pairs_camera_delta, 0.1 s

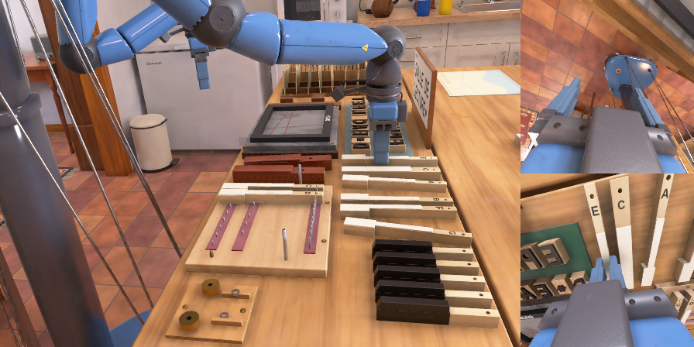R 251 -37 913, 9 90 43, -18 44 -88, 12. L -161 -264 1244, 9 90 43, 17 41 -90, 94. Base. Camera 1294, -9 -90 -43

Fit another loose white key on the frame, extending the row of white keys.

R: position x=-4 y=-26 z=-14 grip=-4 | L: position x=+0 y=+0 z=+0 | base forward=+0 left=+0 turn_left=+0.0
